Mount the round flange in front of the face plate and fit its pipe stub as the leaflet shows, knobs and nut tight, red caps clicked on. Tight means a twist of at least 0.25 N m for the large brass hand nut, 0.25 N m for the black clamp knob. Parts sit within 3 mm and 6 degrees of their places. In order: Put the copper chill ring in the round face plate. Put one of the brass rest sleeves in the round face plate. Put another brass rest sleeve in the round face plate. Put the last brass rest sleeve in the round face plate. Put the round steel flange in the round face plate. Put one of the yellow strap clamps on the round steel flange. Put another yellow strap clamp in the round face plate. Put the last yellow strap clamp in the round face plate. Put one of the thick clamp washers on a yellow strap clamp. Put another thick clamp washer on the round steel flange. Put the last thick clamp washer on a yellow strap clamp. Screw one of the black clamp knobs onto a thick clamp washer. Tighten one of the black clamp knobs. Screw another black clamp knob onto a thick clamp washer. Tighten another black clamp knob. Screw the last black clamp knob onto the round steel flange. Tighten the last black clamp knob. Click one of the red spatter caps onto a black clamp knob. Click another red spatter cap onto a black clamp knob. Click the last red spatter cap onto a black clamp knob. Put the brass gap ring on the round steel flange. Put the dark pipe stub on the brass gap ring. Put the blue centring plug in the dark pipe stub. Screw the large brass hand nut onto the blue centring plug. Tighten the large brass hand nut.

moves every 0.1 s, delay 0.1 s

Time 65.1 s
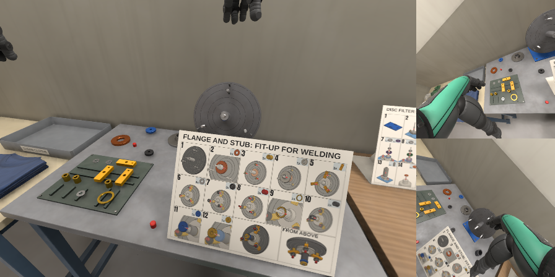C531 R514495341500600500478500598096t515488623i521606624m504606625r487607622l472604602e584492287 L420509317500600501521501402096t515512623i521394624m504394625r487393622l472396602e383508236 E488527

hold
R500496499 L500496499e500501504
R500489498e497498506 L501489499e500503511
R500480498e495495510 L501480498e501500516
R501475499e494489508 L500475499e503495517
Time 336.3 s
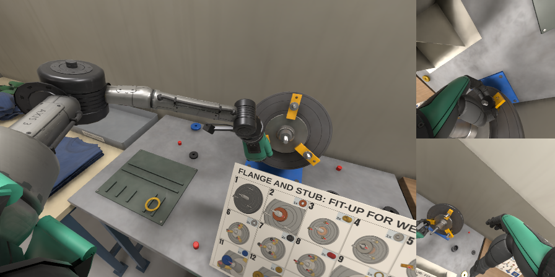C540 R584495317500600500543500591096t515488623i521606624m504606625r487607622l472604602e607499236 L539598361537542583480417551035t524478624i524428626m505428626r490458556l478459551e438537326 E526539

L500500499490489477500t493506500i500494499m501492499r500501506l501503504
L499500499489488476500t494503500m501497500r500501504l501502505
L500500499490489477500t496501500l500500503
L500500500494492485500r500499504l500500503
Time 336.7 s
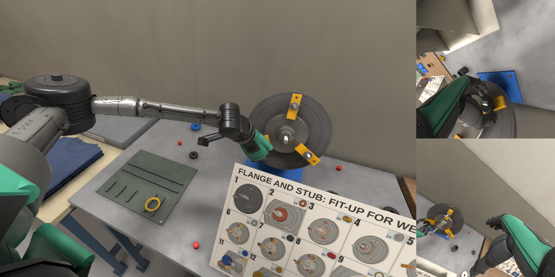C540 R584495317500600500543500591096t515488623i521606624m504606625r487607622l472604602e607499236 L539598361538542583447436556049t517485624i524421625m506421625r490460561l479461556e429543323 E526539

L500500500498497494500t498500500
Lr500500502l500500502
Lr500501502
L500500499500500500500
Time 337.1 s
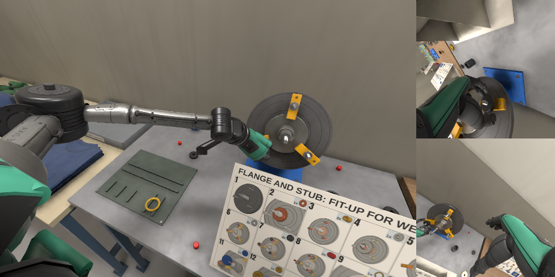C540 R584495317500600500543500590096t515488623i521606624m504606625r487607622l472604602e607499236 L539598361538541583439444556049t515485624i524421625m506421625r490459565l478461559e428545323 E526539

hold
Lt500495500i500505500m500505500l501500500
Lt500489500i500510500m500511500
Lt500488500i500512500m500512500
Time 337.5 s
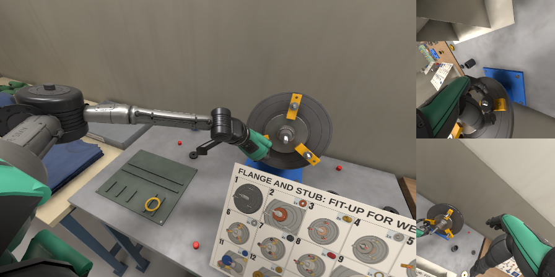C540 R584495317500600500543500591096t515488623i521606624m504606625r487607622l472604602e607499236 L539598361538541583439444556044t515483624i524424625m506424625r490460566l479461559e428545323 E526539

Lt500496500i500504500m500501500
Lt501489497i499502499m500504498r500499499l500500499
Lt502475492i499508497m500510495r500500497l500500497
Lt502473491i499510497m500513495
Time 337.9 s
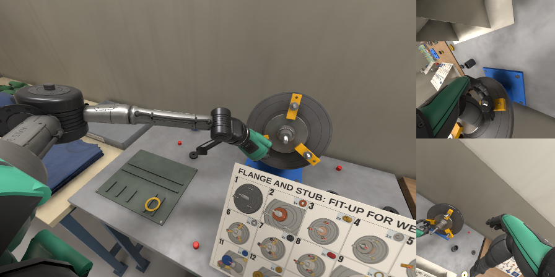C540 R584495317500600500543500591096t515488623i521606624m504606625r487607622l472604602e607499236 L539598361538541583439444556032t516477624i523430625m506429625r491460565l479461558e428545322 E526539

Lt501478493i499509498m500511496r500500497l501500497
Lt501476493i499511498m499514496r500500497
Ll500499498
Lr499500497l500500498
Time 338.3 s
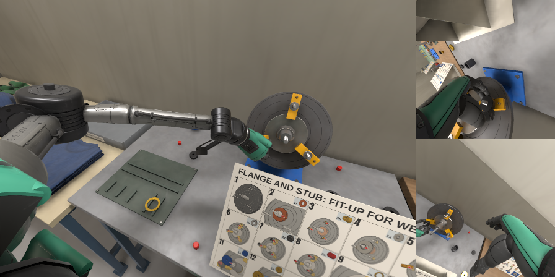C540 R584495317500600500543500591096t515488623i521606624m504606625r487607622l472604602e607499236 L539598361538541583439444556032t516477624i524431625m506430625r490460560l479460554e428545323 E526539

Lt501475493l500500498
Lr500499497l500499498
L500499500502503506500l500499498
L500499500508509517500e517482507
L500499500513514527500t501473492i498511497r500499498l500499499
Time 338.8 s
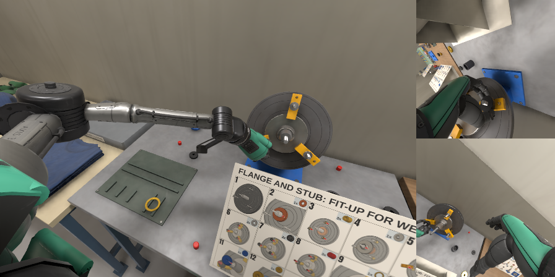C540 R584495317500600500543500590096t515488623i521606624m504606625r487607622l472604602e607499236 L539598361538541583448435556031t518477624i524431625m505430625r490459558l479459552e431541324 E526539

L500499500514516532500t499470489i498513496m501515494l500499499
L500500500512513527500t495467488i498515496m501516494r499499499
L499500500506507515500t491466487i498517495m501517493r499498499
Lt488467487
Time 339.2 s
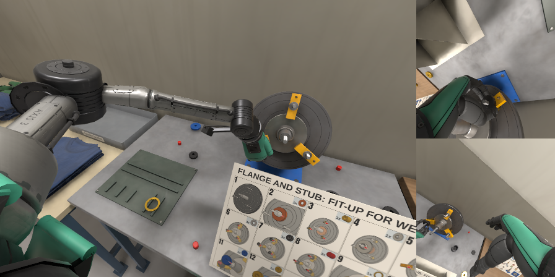C540 R584495317499600500543500590096t515488623i521606624m504606625r487607622l472604602e607499236 L539598361538541583484415550029t526475624i523431625m504432625r490458556l478458551e440535326 E526539

Lt487466487m502515494
hold
Lt495481495i500508498m501509497
L501499500501501501500t502498500i500499500m499502500
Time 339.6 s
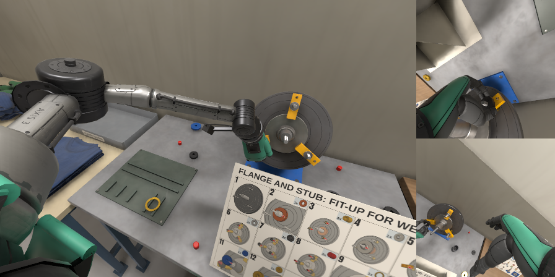C540 R584495317500600500543500591096t515488623i521606624m504606625r487607622l472604602e607499236 L539598361538542583484415550029t523475624i523432625m506430625r490457556l478458551e440535326 E526539

Lt503501500i500498500m499501500
Lt501502500i500497500m499500500
Lm499499499
Lt499502499i500497500m499498499
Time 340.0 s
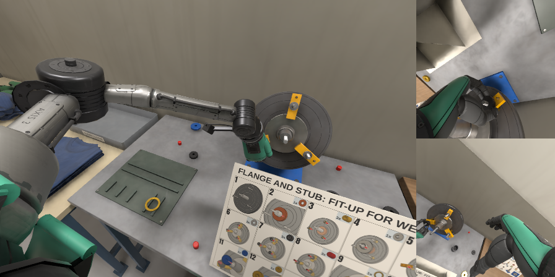C540 R584495317500600500543500591096t515488623i521606624m504606625r487607622l472604602e607499236 L539598361538542583485415550034t526478624i523429625m504429625r490457556l478458551e440535326 E526539

Lt496508500i500492500m500492500r500501502l500501501
Lt493509500i500492500m502490500r500502506l501502505
Lt493507500m502493500r500501504l500501504
Lt494503500r500503504l501502504
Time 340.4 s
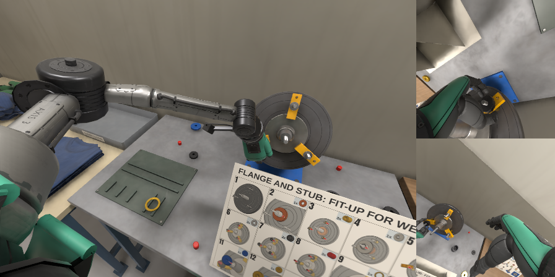C540 R584495317500600500543500591096t515488623i521606624m504606625r487607622l472604602e607499236 L539598361538542583485415550051t519486624i523421625m505420625r490459560l478460555e440535326 E526539

Lm501500500r500502504l501502503
Lt498500500l501501503
Lt499500500
Lr500499502
Ll500500501
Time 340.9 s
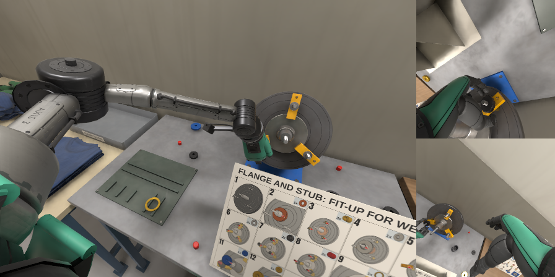C540 R584495317500600500543500591096t515488623i521606624m504606625r487607622l472604602e607499236 L539598361538542583485415550052t516487624i523420625m506420625r490460565l479461558e440535326 E526539

hold
hold
Re497504502 L494494489499498499500t499503500i500497500m500497500e491503499
L487490480498496498500e484501498
L479497486494492497500
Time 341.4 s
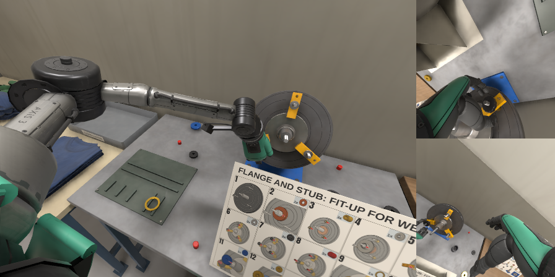C540 R584494317499600499543501590096t515488623i521606624m504606625r487607622l472604602e606498236 L536594357537542583483416551057t515489624i523418625m506417625r490460566l479461559e437533325 E526539

L477502501491487495500
L475512511489485494500
L475515516489485494500
L475517519490485494500
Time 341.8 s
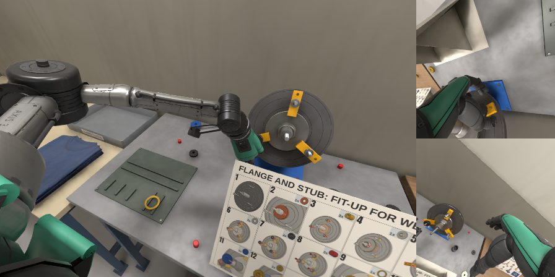C540 R584493317500600500543500591096t515488623i521606624m504606625r487607622l472604602e606498236 L526598360524552582466425557058t515490624i523417625m506417625r490460566l479461559e429536323 E526539

L476517520490485494500
L476517520489484494500
L476517520489485494500
L477516520490485494500
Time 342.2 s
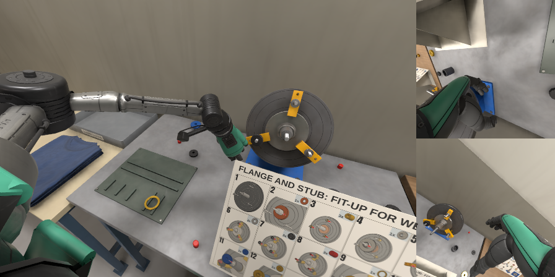C540 R584493317500600500543500591096t515488623i521606624m504606625r487607622l472604602e606498236 L515606368511563577447438558058t515490624i523417625m506417625r490460566l479461559e423539321 E526539

L477516519490485494500
L478514518490485494500
L479513517490485494500e494503497
L481512516489485494500e498502499
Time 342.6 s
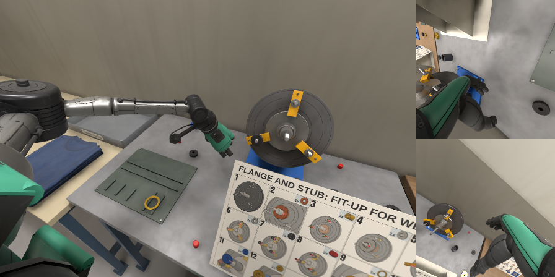C540 R584493317500600500543500590096t515488623i521606624m504606625r487607622l472604602e606498236 L506613375501573568430452553058t515490624i523417625m506417625r490460566l479461559e420542319 E526539

L481510515489485494500
L482509514490484494500
L483508513490484495500
L484507512490485495500
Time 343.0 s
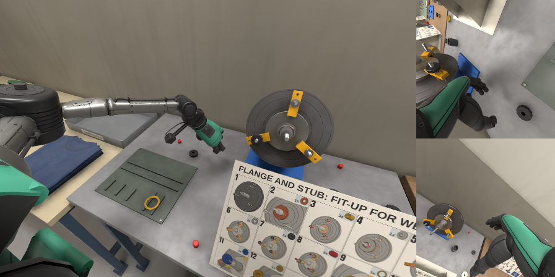C540 R584493317500600500543500591096t515488623i521606624m504606625r487607622l472604602e606498236 L498617381494583555415466541058t515490624i523417625m506417625r490460566l479461559e418543319 E526539

L485506511490485494500
L485505510490485494500
L486504509490485494500
L487503508490485494500
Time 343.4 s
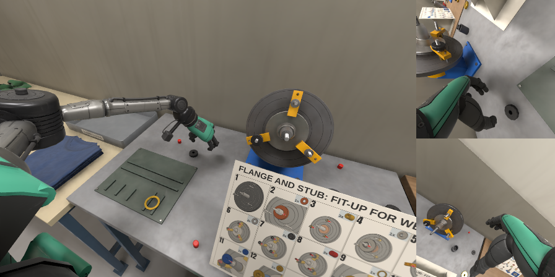C540 R584493317500600500543500591096t515488623i521606624m504606625r487607622l472604602e606498236 L491620385491591540406479526058t515490624i523417625m506417625r490460566l479461559e418545318 E526539

L487503507490484495500
L488503507490484495500
L488504507490485494500
L488505507490485494500
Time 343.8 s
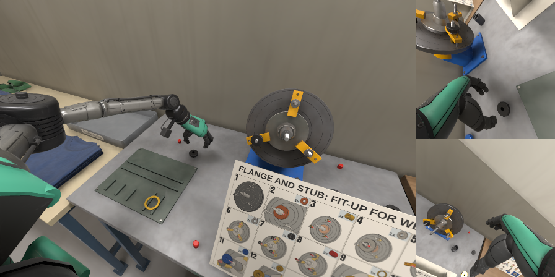C540 R584493317500600500543500591096t515488623i521606624m504606625r487607622l472604602e606498236 L487621387491596526401488508058t515490624i523417625m506417625r490460566l479461559e417547318 E526539

L489506506490485495500
L490509506490485495500
L491510506491485494500e503503501
L493511504492488495500
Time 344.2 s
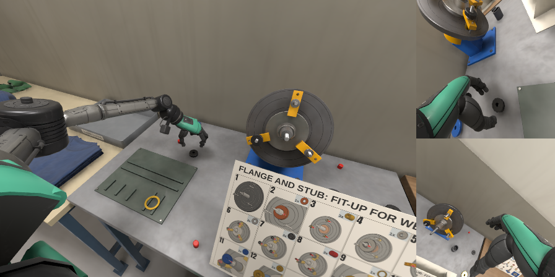C540 R584493317500600500543500591096t515488623i521606624m504606625r487607622l472604602e606498236 L482626389496600508401497485058t515490624i523417625m506417625r490460566l479461559e418549318 E526539

L496509503494491496500
L498510501496494498500
L499508500498496499500
L500505500
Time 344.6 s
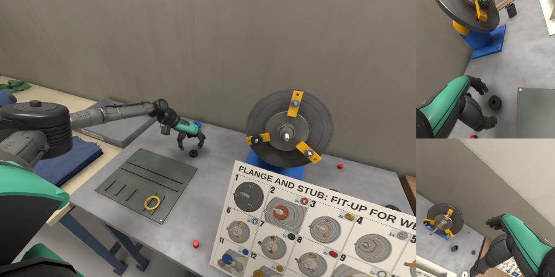C540 R584493317500600500543500590096t515488623i521606624m504606625r487607622l472604602e606498236 L481630390500600501403500475058t515490624i523417625m506417625r490460566l479461559e420551318 E526539

L500502500
L500501500500500500500
hold
hold
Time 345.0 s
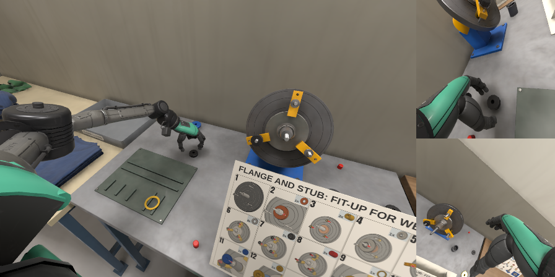C540 R584493317500600500543500590096t515488623i521606624m504606625r487607622l472604602e606498236 L481630390500600501403500475058t515490624i523417625m506417625r490460566l479461559e420552318 E526539

hold
L503505498t500494500i500505500m500505500
L507510496
L506515497500499500500t500494500i500505500m500505500
L502515499t500496500i500504500m500504500
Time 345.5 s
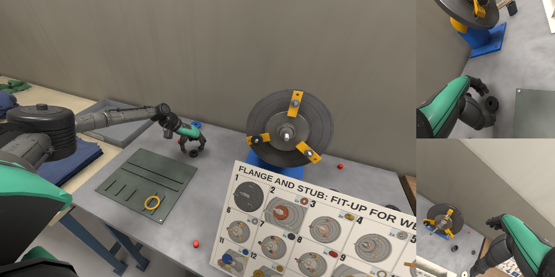C540 R584493317500600500543500591096t515488623i521606624m504606625r487607622l472604602e606498236 L483634389500600501403500474048t515484624i523422625m506422625r490460566l479461559e421554318 E526539

L500511500t500496500i500504500m500504500
L500505500t500497500i500504500m500504500
L500501500t500496500i500504500m500504500
Li500504500m500504500
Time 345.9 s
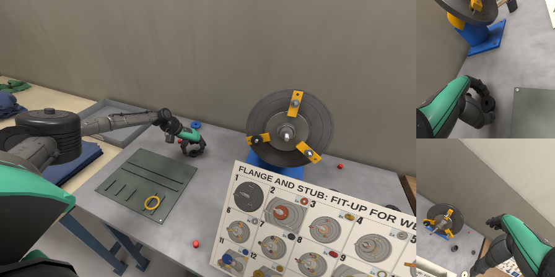C540 R584493317500600500543500591096t515488623i521606624m504606625r487607622l472604602e606498236 L483637389500600501404500474037t515480624i523428625m506427625r490460566l479461559e423555318 E526539

Lt500496500i500504500m500504500
Lt500501500i500504500m500499500
Lt500495500i500501500m500502500
Lt501484497i500505499m500507498r500500498l500499498
L500498500t502479495i499508498m500509497r500500497l501500497
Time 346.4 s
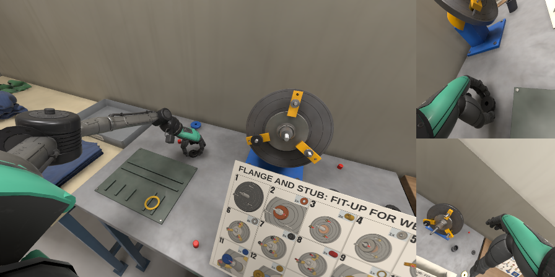C540 R584493317500600500543500591096t515488623i521606624m504606625r487607622l472604602e606498236 L483637389500600501404500474035t515479625i523430625m506429625r490460566l479461559e423555318 E526539

L500490500501501500500r500500497l501499497
L502479499502503501500t502480495i499511498m499512497r500500497l501499497
L508467496505508503500i499511497r500500497
L515459493508512505500t502479494i499512497m500512496r500500497l500500498
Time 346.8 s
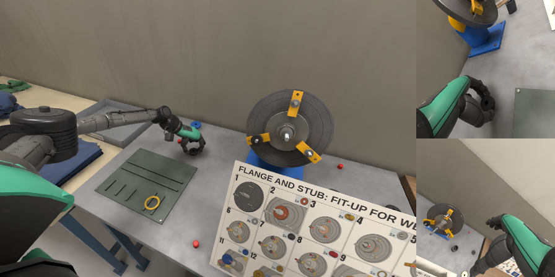C540 R584493317500600500543500591096t515488623i521606624m504606625r487607622l472604602e606498236 L483632389499600503403499477032t515477624i524430625m506429625r490460561l479460555e420551318 E526539

L522454490509514507500t502477493m500512496r500499497l500500498e495475503
L527454489509515507500t502475493i498512497m500513496l500500498e500475504
L530454488510516507500t502472491i498513496m499514495r500499498l500499498
L531455487510516507500i498514496r500499498
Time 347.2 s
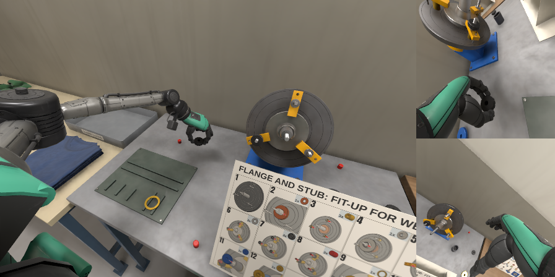C540 R584493317500600500543500591096t515488623i521606624m504606625r487607622l472604602e606498236 L493613385492598518400492497032t515477624i524431625m506430625r490459558l479460553e419542319 E526539

L532455487510515508500t503472491
L533455486510515508500r500499499l500499499
L534456486510515508500e518480508
L535457485510515507500e519479507
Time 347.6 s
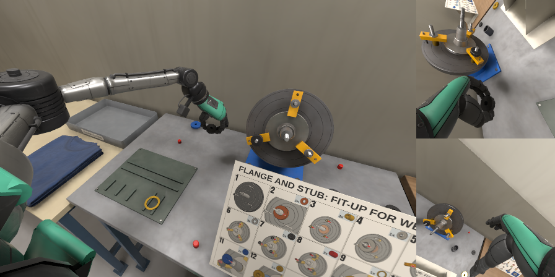C540 R584493317500600500543500590096t515488623i521606624m504606625r487607622l472604602e606498236 L506594380487593535404480517031t515477624i524431625m506430625r490458557l478459551e424534322 E526539

L535459484510515507500e522479507
L536461483510515507500
L536465481510515508500
L537467480510515507500
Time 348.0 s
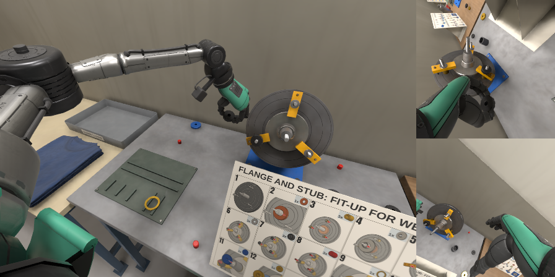C540 R584494317500600500543500590096t515488623i521606624m504606625r487607622l472604602e606498236 L521577374487585551412466533031t515477624i524431625m506430625r490458556l478458551e434527324 E526539

L537471478510515507500
L538475475510516507500e530481501
L539481472510516507500
L540487469510515507500
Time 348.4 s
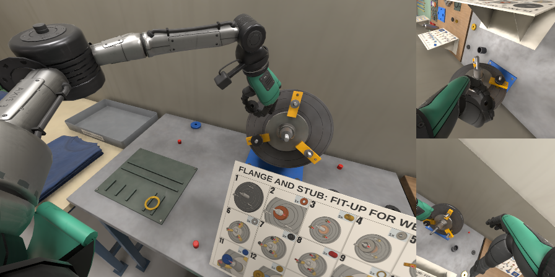C540 R584493317500600500543500590096t515488623i521606624m504606625r487607622l472604602e606498236 L537565365491575566425451545031t515477624i524431625m506430625r490458556l478458551e447519325 E526539

L541495466510516506500
L540502464510516506500
L536509465509516506500e533493495
L532514468509516506500
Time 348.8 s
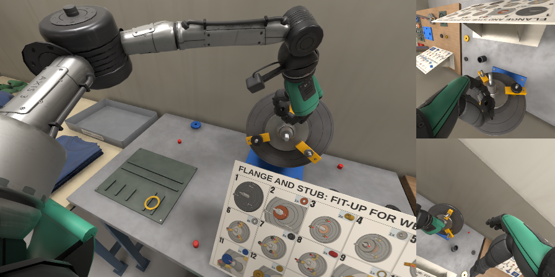C540 R584493317500600500543500591096t515488623i521606624m504606625r487607622l472604602e606498236 L554563351501564577442438552031t515477624i524431625m506430625r490458556l478458551e461516324 E526539

L527520472509517505500
L521526475509517505500
L515531480509517505500
L511535483509517505500
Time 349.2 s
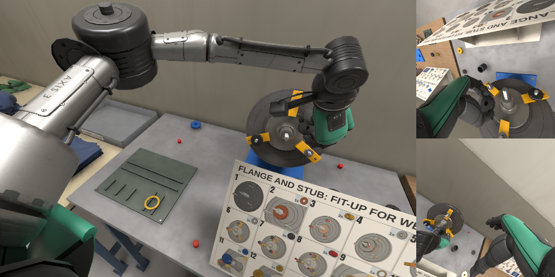C540 R584493317500600500543500591096t515488623i521606624m504606625r487607622l472604602e606497236 L565572340515554583461426555031t515477624i524431625m506430625r490458556l478458551e470518322 E526539

L508538485508517505500
L506535488508516505500e510510499
L505528492507513504500e507507499
L504519495506510503500e505504499
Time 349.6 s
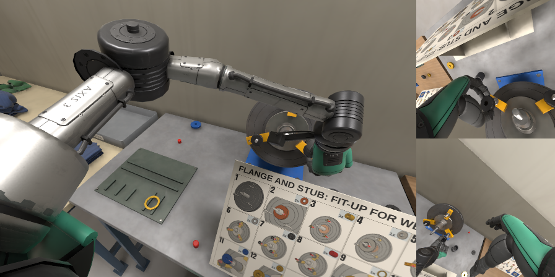C540 R584493317500600500543500591096t515488623i521606624m504606625r487607622l472604602e606498236 L570587335531545584479417552031t515477624i524431625m506430625r490458556l478458551e475522322 E526539

L503511499503507502500
L502506503
L501503504501501500500
hold
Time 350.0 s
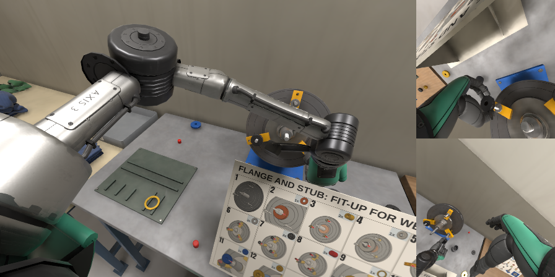C540 R584493317500600500543500591096t515488623i521606624m504606625r487607622l472604602e606498236 L571591335537542583485415550031t515477624i524431625m506430625r490458556l478458551e476524322 E526539

hold
L500499500
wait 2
L500500503500501500500
L501500505499502499500
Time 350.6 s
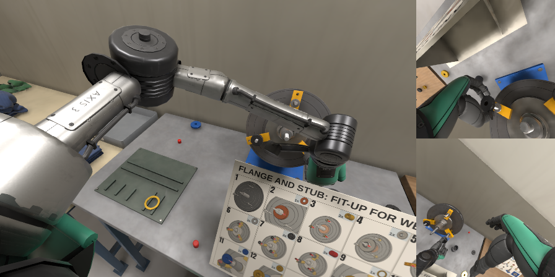C540 R584493317500600500543500591096t515488623i521606624m504606625r487607622l472604602e606498236 L571591335537542583486414549031t515477624i524431625m506430625r490458556l478458551e475524322 E526539

L501501506499502499500
L502502506
L502502505
L502502503
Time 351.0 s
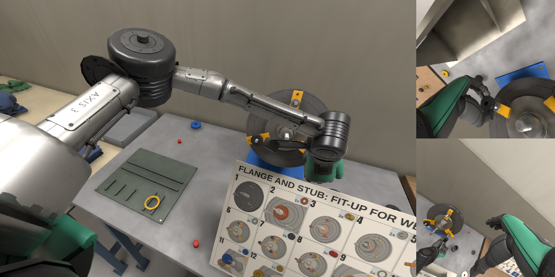C540 R584493317500600500543500591096t515488623i521606624m504606625r487607622l472604602e606498236 L572592337539542582486415550031t515477624i524431625m506430625r490458556l478458551e475525322 E526539

L502501502
L501501502
hold
hold
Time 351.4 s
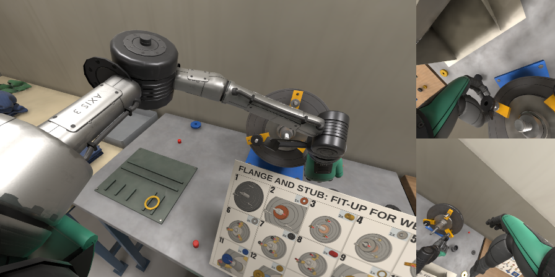C540 R584493317500600500543500591096t515488623i521606624m504606625r487607622l472604602e606498236 L573593339539542582486415550031t515477624i524431625m506430625r490458556l478458551e475525322 E526539

hold
L502502505
L504504509t503473492m500514495r499499499
L505505510
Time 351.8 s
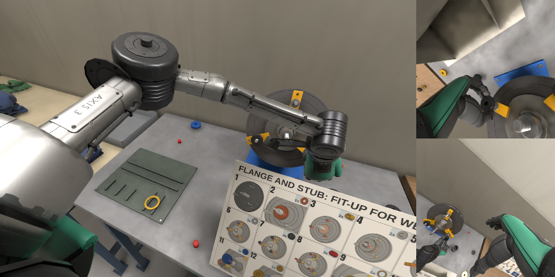C540 R584493317500600500543500591096t515488623i521606624m504606625r487607622l472604602e606498236 L573594341539542582486415550032t515477624i524431625m506430625r490458556l478458551e476526322 E526539

L504504508
L503503506
L502502504502502502500t503474492i498513497
L501500502508507515500
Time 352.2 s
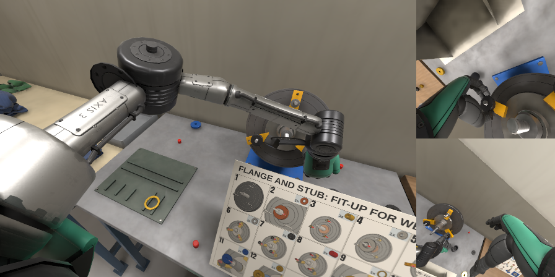C540 R584493317500600500543500591096t515488623i521606624m504606625r487607622l472604602e606498236 L575595343539542582487414550032t515477624i524431625m506430625r490457556l478458551e477528322 E526539

L501500502514513529500
L501500502517517536500
L501500501517519538500e536509480
L501499501517519538500e530521482
